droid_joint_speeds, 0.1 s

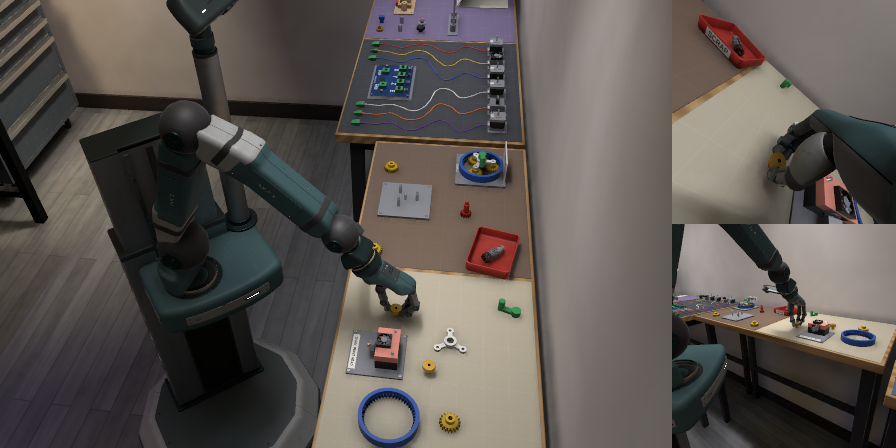R joints -43 8 124 12 0, 408 342 28, 0 0 -100, 73 68 0, 18, tips 14 27 124, 24 60 126, 7 62 125. Torso joints 490. Base. Camera 1146 -165 1117, -65 33 -68, 50 87 -5

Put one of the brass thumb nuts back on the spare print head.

[0.02, -0.21, -0.17, 0.39, 0.02, 0.96, 0.011, 0.003, -0.002, 0.000, 0.000, 0.000, 0.000, 0.000, 0.000, 0.000, 0.000, 0.000, 0.00]
